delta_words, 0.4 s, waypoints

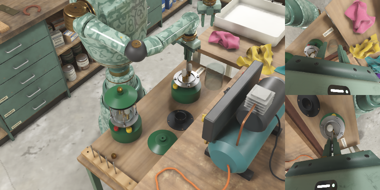R 159 959 1163, 0 100 0, -64 0 77, 7. L 277 902 1361, 0 100 0, 100 0 1, 35. Base. Camera 1209, -5 72 69, 100 6 0

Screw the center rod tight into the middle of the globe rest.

R right 0 open 15 L right 0 B500500500
